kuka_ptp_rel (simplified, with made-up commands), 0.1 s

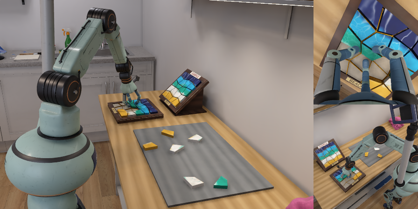R joints -55 46 93 -19 21 153, 352 508 48, 21 22 -95, 16 -97 -19, 37, tips 0 -26 147, 23 13 147, -23 13 146. Torso joints 312. Base. Camera 49 -1074 654, 26 90 -36, 96 -27 1

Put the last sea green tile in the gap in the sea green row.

PTP_REL {A1 -0.03, A2 -0.41, A3 0.08, A4 0.23, A5 0.31, A6 -0.23}
GRIP(37.0)
